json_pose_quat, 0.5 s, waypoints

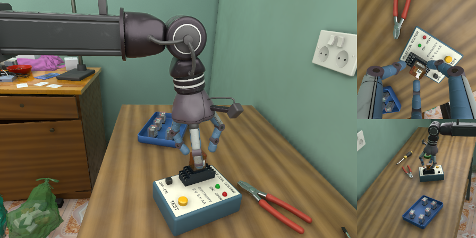R 484 676 120, 11 17 -98, -26 -95 -19, 52, tips 0 -34 146, 29 17 147, -29 17 147. Camera 769 339 405, -66 62 -42, 67 74 4
{"arm": {"position": [0.484, 0.676, 0.120], "rotation": [0.090, -0.986, 0.138, -0.041], "gripper": 0.052, "thumb": [0.000, -0.034, 0.146], "index": [0.029, 0.017, 0.147], "middle": [-0.029, 0.017, 0.147]}}

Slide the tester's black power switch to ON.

{"arm": {"position": [0.464, 0.631, 0.158], "rotation": [0.264, -0.947, 0.132, -0.125], "gripper": 0.051, "index": [0.030, 0.017, 0.146], "middle": [-0.030, 0.017, 0.146]}}
